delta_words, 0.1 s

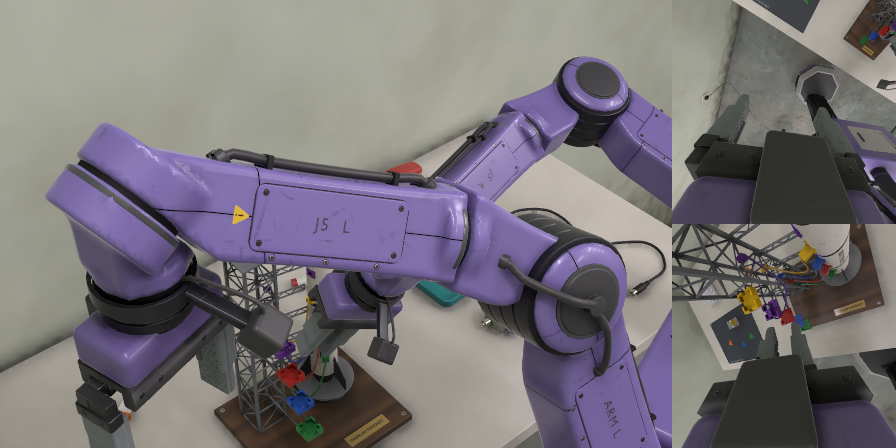R -34 895 816, -51 85 11, 81 43 39, 22. L -127 570 445, 0 100 0, 57 0 82, 94. Camera 1132, -1 65 76, 100 1 0

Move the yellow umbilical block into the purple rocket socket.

R right 7 down 5 away 10 tipnear 1 cw 5 tipleft 10 L right 0 tipaway 0
